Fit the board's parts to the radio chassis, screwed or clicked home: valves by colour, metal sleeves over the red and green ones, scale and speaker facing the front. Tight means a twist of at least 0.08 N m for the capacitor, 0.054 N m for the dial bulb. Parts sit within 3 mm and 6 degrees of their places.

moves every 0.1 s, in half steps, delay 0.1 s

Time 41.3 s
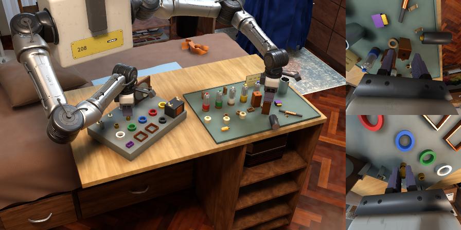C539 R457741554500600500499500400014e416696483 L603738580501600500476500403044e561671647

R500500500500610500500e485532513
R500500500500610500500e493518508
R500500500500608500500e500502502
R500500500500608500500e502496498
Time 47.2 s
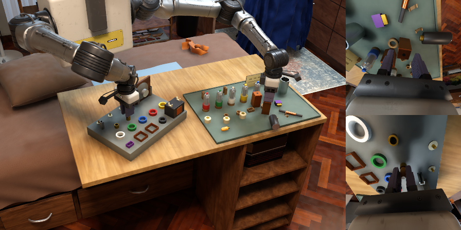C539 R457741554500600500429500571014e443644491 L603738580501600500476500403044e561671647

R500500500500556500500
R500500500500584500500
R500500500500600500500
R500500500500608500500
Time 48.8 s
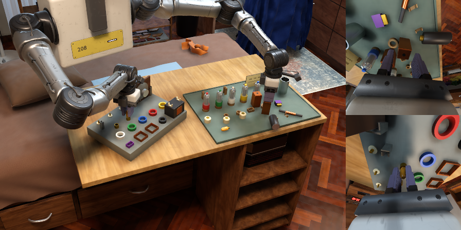C539 R457741554500600500591500459014e426678481 L603738580501600500476500403044e561671647

R500500500500610500500
R500500500500610500500
R500500500500610500500
R500500500500608500500
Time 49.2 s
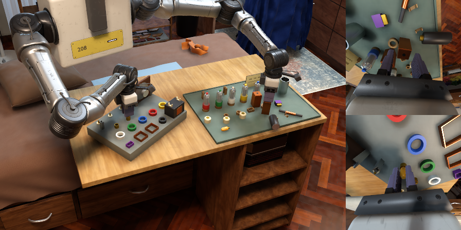C539 R457741554500600500537500407014e420689481 L603738580501600500476500403044e561671647

R500500500500610500500
R500500500500610500500
R500500500500610500500e477548517
R500500500500608500500e487530513
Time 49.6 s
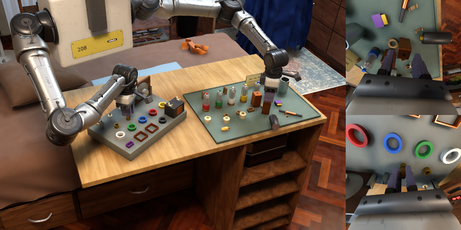C539 R457741554500600500461500408014e414700484 L603738580501600500476500403044e561671647

R500500500500608500500e491518509
R500500500500608500500e496506502
R500500500500608500500e495514508
R500500500500610500500
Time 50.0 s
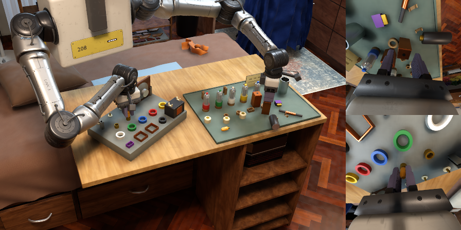C539 R457741554500600500408500461014e412705486 L603738580501600500476500403044e561671647

R500500500500606500500
R500500500500588500500e482540525
R500500500500564500510
R500500500500536500500
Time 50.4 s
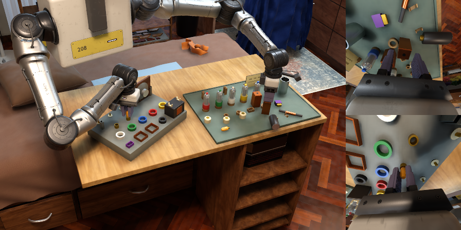C539 R457741554500600500404500528014e408713491 L603738580501600500476500403044e561671647

hold
hold
hold
hold
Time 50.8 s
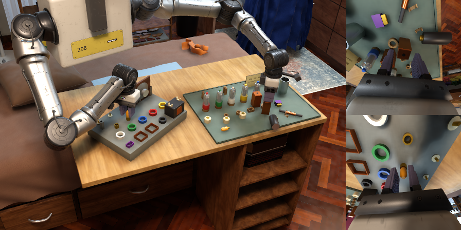C539 R457741554500600500408500538024e407715492 L603738580501600500476500403044e561671647

R500500500500494500500
R500500500500472500500
R500500500500444500500
R500500500500418500500e522456475
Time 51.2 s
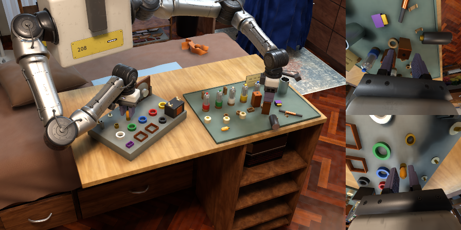C539 R457741554500600500403500526024e408714491 L603738580501600500476500403044e561671647

R500500500500400500500
R500500500500392500500
R500500500500390500500
R500498500500392500500e529442478
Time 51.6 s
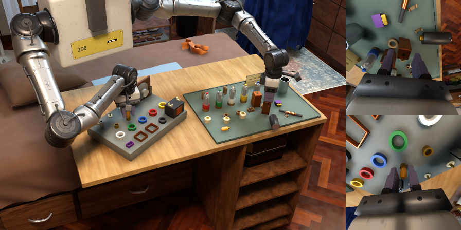C539 R457742554501600500410500457024e412704486 L603738580501600500476500403044e561671647

R500498500500392502500
R502500500500390502500
R500500500500390500500
R500500500500392500500
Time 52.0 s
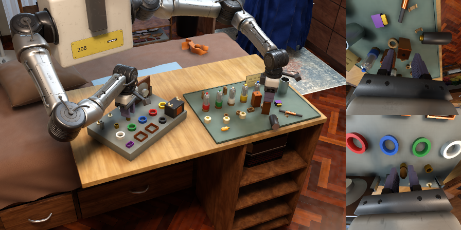C539 R457741554500600500466500406024e418693482 L603738580501600500476500403044e561671647

R500500500500392500500e528444492
R500500500500392500500
R500498500500390500500
R500500500500390502500
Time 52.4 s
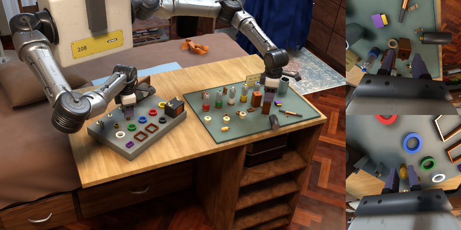C539 R457742554501600500541500409024e423682481 L603738580501600500476500403044e561671647

R500500500500390502500
R500500500500392500500
R500498500500392500500
R500498500500390500500
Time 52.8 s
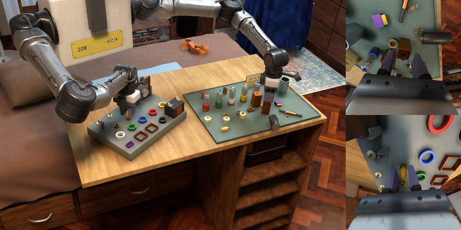C539 R457742554500600500593500464024e428672481 L603738580501600500476500403044e561671647

R500500500500390500500e529446514
R500500500500392500500
R500500500500392500500
R500500500500390502500
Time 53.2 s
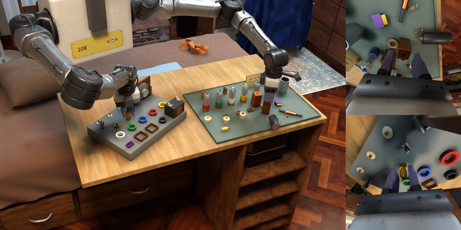C539 R457741554500600500592500540024e434662483 L603738580501600500476500403044e561671647

R500500500500390502500
R500498500500390500500
R500498500500390500500
R500500498500392500500e517464519
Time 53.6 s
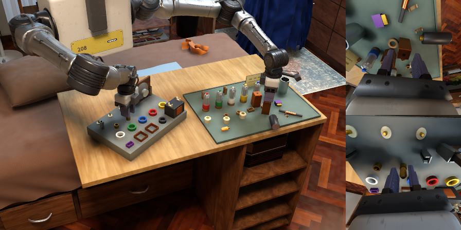C539 R457741554500600500537500593024e439652487 L603738580501600500476500403044e561671647

R502500500500392500500e506484506
R500500500500392500500e498502496
R500500500500394500500e498502496
R500500500500412500500
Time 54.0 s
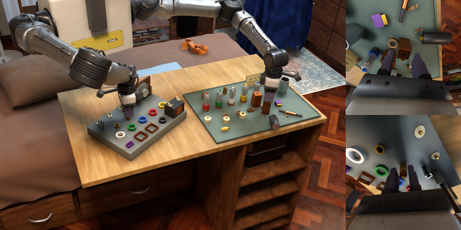C539 R457741554500600500462500593024e441648489 L603738580501600500476500403044e561671647

R500500500500434500500
R500500500500464500500
R500500500
hold
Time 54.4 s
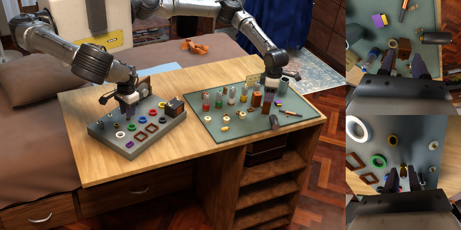C539 R457741554500600500429500571024e442645491 L603738580501600500476500403044e561671647

R500500500500500500500
R500500500
R500500500500500500495
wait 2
R500500500500500500495
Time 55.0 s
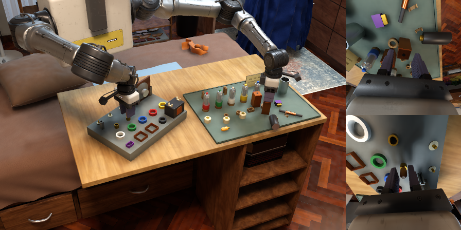C539 R457741554500600500429500571022e442645491 L603738580501600500476500403044e561671647

R500500500500500500495
R500500500500500500495
hold
hold
R500500500500504500495
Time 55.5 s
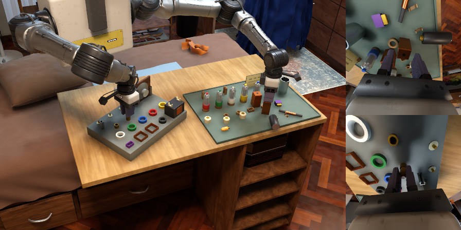C539 R457741554500600500429500571015e442645491 L603738580501600500476500403044e561670647

R500500500500528500500
R500500500500556500500
R500500500500584500500
R500500500500600500500
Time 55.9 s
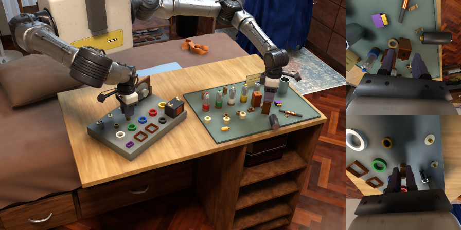C539 R457741554500600499450501587015e441648490 L603738580501600500476500403044e561671647

R500500500500606500500
R500500500500610500500
R500500500500610500500
R500500500500608500500
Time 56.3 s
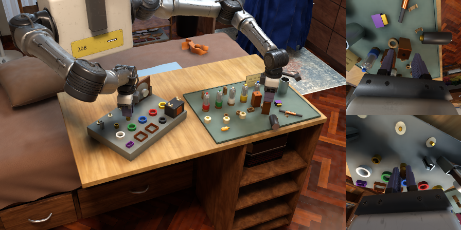C539 R457741554500600499524501597015e437656485 L603738580501600500476500403044e561670647

R500500500500608500500
R500500500500610500500
R500500500500610500500
R500500500500610498500
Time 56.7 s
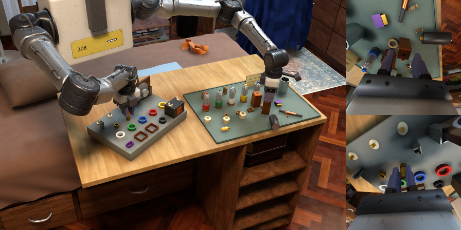C539 R457741554499600500585501553015e432666482 L603738580501600500476500403044e561670647

R500500500500610498500
R500500500500610500500
R500500500500610500500
R500500500500608500500
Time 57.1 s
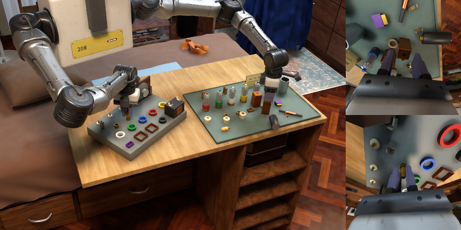C539 R457742554500600500597500477015e426677481 L603738580501600500476500403044e561670647

R500500500500608500500
R500500500500610500500
R500500500500610498500
R500500500500608498500
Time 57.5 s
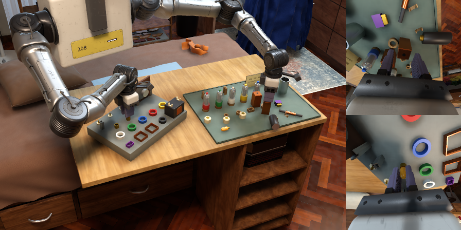C539 R457742554500600500554500416015e421687481 L603738580501600500476500403044e561670647

R500500500500608500500
R500500500502608500500
R500500500500610498500
R500500500500610500500e475550520
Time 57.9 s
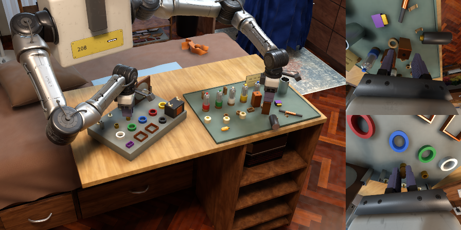C539 R457742554500600500480500402015e415699484 L603738580501600500476500403044e561670647

R502500500500610500500e491524511
R502500500500612500500e500502500
R500500500500610500500e498504502
R500500500500610500500
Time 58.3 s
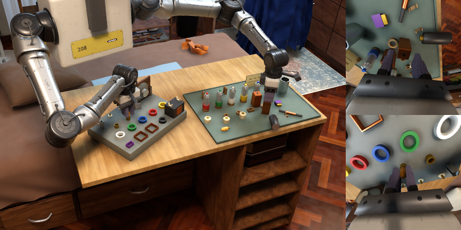C539 R457742554500600500417500444015e412704486 L603738580501600500476500403044e561671647

R500500500500610498500
R500502502500608498500e476550530
R500502502500590500500
R500502500500566500500
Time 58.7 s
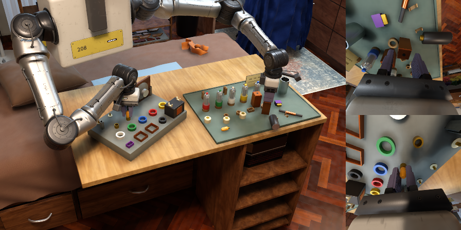C539 R457741554500600500401500516015e408712491 L603738580501600500476500403044e561671647

R500502500500536500500
hold
R500502500500502500500
hold
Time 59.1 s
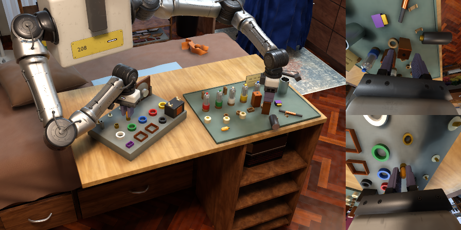C539 R457742554500600500407500538015e406716494 L603738580501600500476500403044e561671647

R500502500500500500510
hold
hold
hold
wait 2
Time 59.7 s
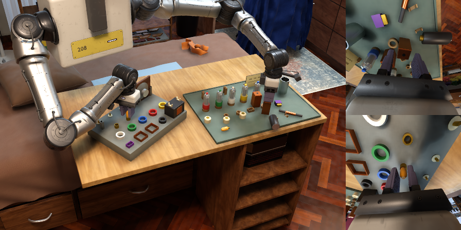C539 R457742554500600500408500538025e406717494 L603738580501600500476500403044e561671647

hold
hold
R500498500500472500500
R500498500500444500500
R502500500500418500500e522456471
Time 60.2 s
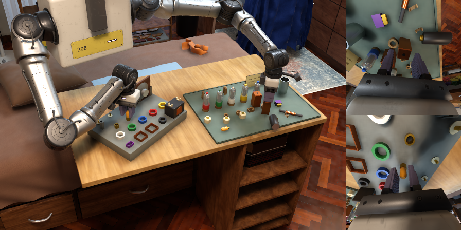C539 R457742554500600500403500526025e406716493 L603738580501600500476500403044e561671647

R500500500500404500500
R500500500500396500500
R500500500500396500500
R500500500500396500500e529444476
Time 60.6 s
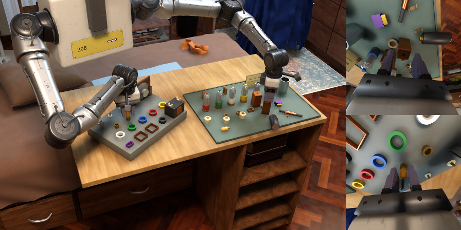C539 R457742554500600500408500460025e411707487 L603738580501600500476500403044e561671647

R500498500500396500500
R500498500500396502500
R500500500500394502500
R500500500500396502500
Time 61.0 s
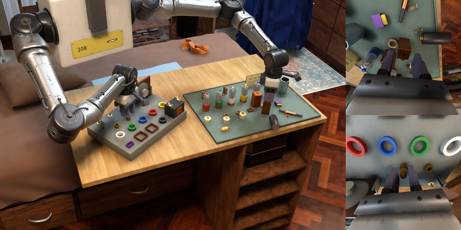C539 R457742554500600500460500409025e417696483 L603738580501600500476500403044e561671647

R500500500502400500500
R500500500502416500500e520456493
R500500500500438500500
R500500500500466500500
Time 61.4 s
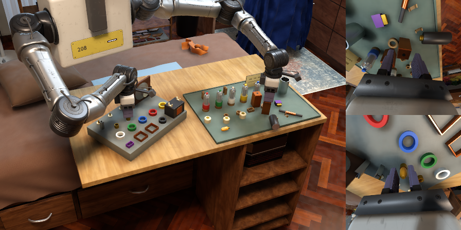C539 R457742554500600500523500403025e421686481 L603738580501600500476500403044e561671647

hold
hold
R500498500500500500495
hold
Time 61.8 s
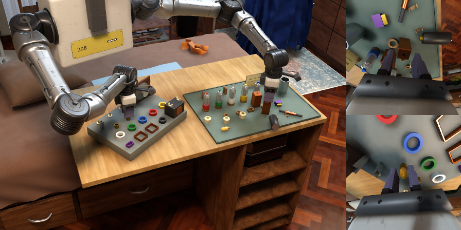C539 R457742554500600501533500406025e422684481 L603738580501600500476500403044e561671647

hold
hold
hold
R500502500500500500495
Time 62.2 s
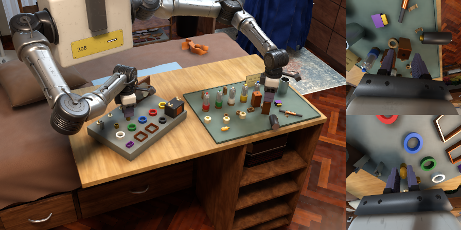C539 R457742554500600501533500406020e422684481 L603738580501600500476500403044e561671647

hold
R500500500500500500495
hold
R500500500500500500495
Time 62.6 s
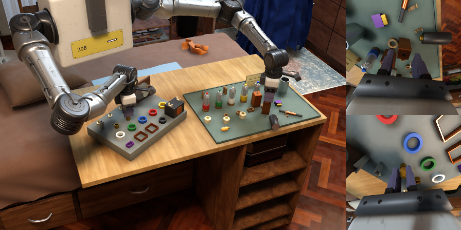C539 R457742554500600501533500406015e422684481 L603738580501600500476500403044e561671647

R500500500500506500500
R500502500500528500500
R500502500500554500500
R500502500500580500500
R500500500500598500500
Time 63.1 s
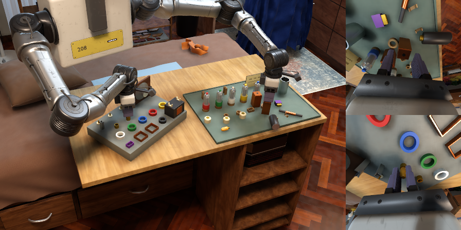C539 R457742554500600500516500401015e421686481 L603738580501600500476500403044e561671647

R500500500500604500500
R500502500500606500500e477548513
R500502500500606500500
R500502500500606500500
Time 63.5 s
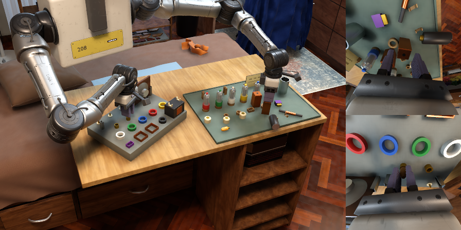C539 R457742554500600500448500415015e416696483 L603738580501600500476500403044e561671647

R500502500500606500500
R500502500500606500500e475550524
R500502500500606500500
R500502500500604498500
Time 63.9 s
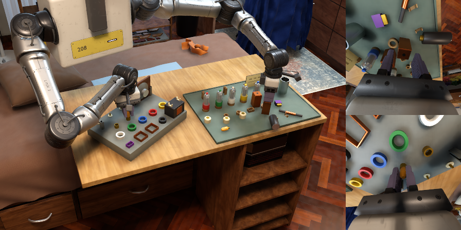C539 R457742554500600500404500473015e411707488 L603738580501600500476500403044e561671647

R500502500500586498500
R500502502500562500500e487528521
R500502500500534500500
R500500500500514500500
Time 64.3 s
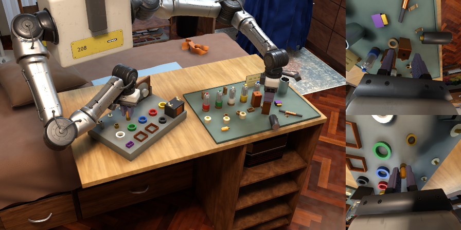C539 R457742554500600500405500532015e407715493 L603738580501600500476500403044e561671647

hold
hold
R500500500500500500510
hold
hold
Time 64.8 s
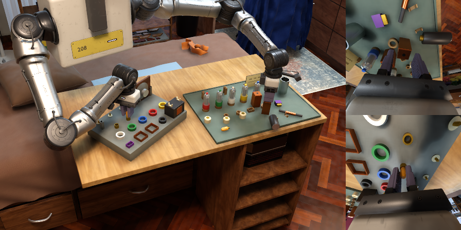C539 R457742554500600500407500538015e406716493 L603738580501600500476500403044e561671647

hold
hold
hold
L498520498
L496542498500502502500
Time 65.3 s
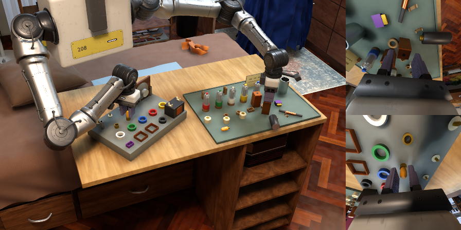C539 R457742554500600500407500538025e406716493 L603738580501600500476500403044e561671647

L496548498
L498536500500500500500
L500518500
hold
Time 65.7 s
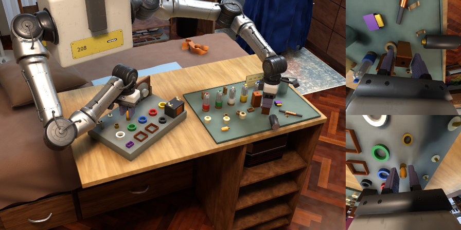C539 R457742554500600500407500538025e406716493 L602746579500600500475500403044e561674645

L500500500
L500500500500500500460
L500500500500500500460
L500500500500500500460
hold
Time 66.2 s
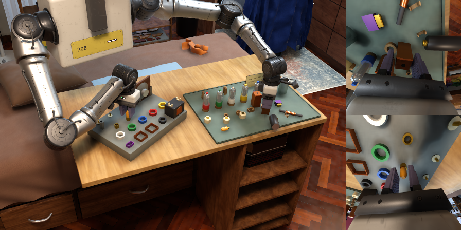C539 R457742554500600500407500538025e406716493 L602747579500600500475500403041e561674645

L500500500500500500464
hold
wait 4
R500478500500498500500 L500476500
R502450496500492500500e523476489 L496452498500502500500
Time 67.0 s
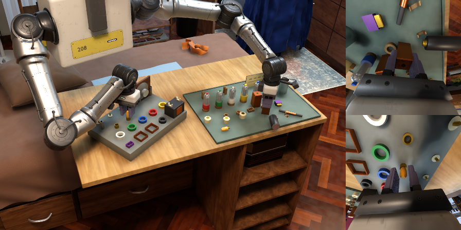C539 R457742554500600500407500538025e406716493 L602747579500600500475500403031e561674645

R507426478500482500500e535430458 L477430489500504500500e501466516
R511420457500472500500e536384428 L453428479500508500500
R512438441500464500500e519370423 L422448465500510500500
R514466433500460500500e492396436 L401478458500512502500
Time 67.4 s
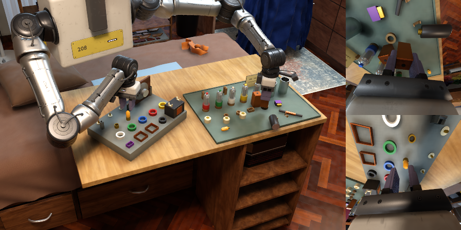C539 R458729550500600500404501527025e412703485 L597734578501600500473500404031e561669648

R517482419500460502500e465428448 L391494457500512502500
R522484402500460500500e451446457 L393498459500512502500
R525484392500460500500e445452459 L393498455500510500500
R525484388500460500500 L395498452500510500500
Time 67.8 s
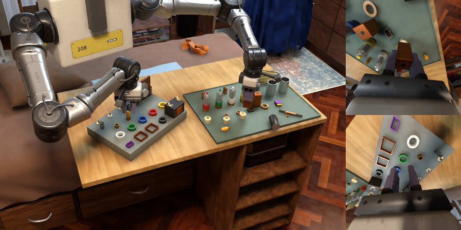C539 R462723534500600500400500499025e407686474 L577731569500600500465500406031e562669648

R519484393500460500500 L393498455500510502500
R515484393500460500500 L393498457500510502500
R508486395500460500500 L393498459500510500500
R502486396500460500500 L393498457500510500500
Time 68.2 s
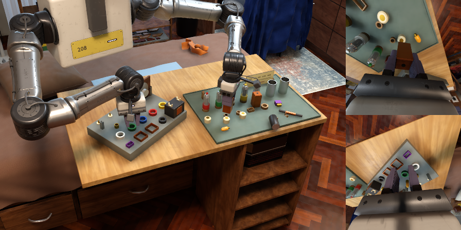C539 R466720511500600500404500471025e397677468 L555731560500600500458500409031e562674641

R493484394498460500500 L393498457500508502500e502534432
R485482393498460500500 L395496454500508502500
R477482393500460500500 L395496454500510500500
R469484396500460500500 L395498456500510500500
